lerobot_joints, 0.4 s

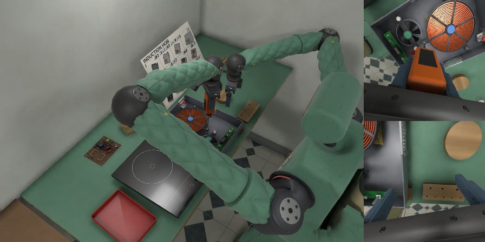R joints 90 65 -89 131 -90 91 44, 578 -278 133, 0 0 -100, 39 -92 0, 110. L joints 123 18 -112 117 -65 68 144, 578 -96 226, 0 0 -100, 83 -56 0, 42. Torso joints 586. Base. Camera 1 787 1289, 42 -51 -75, -76 -64 0
{"right_j1.pos": 90.2, "right_j2.pos": 64.9, "right_j3.pos": -88.8, "right_j4.pos": 131.2, "right_j5.pos": -89.8, "right_j6.pos": 91.0, "right_j7.pos": 43.6, "right_grip.pos": 100, "left_j1.pos": 123.1, "left_j2.pos": 17.9, "left_j3.pos": -111.7, "left_j4.pos": 116.9, "left_j5.pos": -65.2, "left_j6.pos": 67.8, "left_j7.pos": 143.8, "left_grip.pos": 38, "t1.pos": 586.3, "forward.pos": 0.0, "left.pos": 0.0, "turn_left.pos": 0.0}

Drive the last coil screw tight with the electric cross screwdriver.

{"right_j1.pos": 90.1, "right_j2.pos": 64.8, "right_j3.pos": -88.8, "right_j4.pos": 131.1, "right_j5.pos": -89.8, "right_j6.pos": 90.9, "right_j7.pos": 43.5, "right_grip.pos": 100, "left_j1.pos": 123.2, "left_j2.pos": 16.4, "left_j3.pos": -109.2, "left_j4.pos": 110.0, "left_j5.pos": -62.0, "left_j6.pos": 72.2, "left_j7.pos": 138.0, "left_grip.pos": 29, "t1.pos": 586.4, "forward.pos": 0.0, "left.pos": 0.0, "turn_left.pos": 0.0}
